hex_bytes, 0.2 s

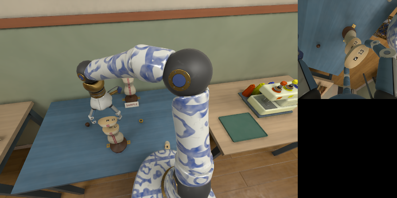R -199 509 336, 1 100 -4, 19 -4 -98, 135, tips 0 -111 127, 52 26 147, -51 26 148. Base. Camera 803, 0 76 66, 100 0 0

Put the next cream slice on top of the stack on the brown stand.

80180081B80080080026F800800800800800800800800800800800800
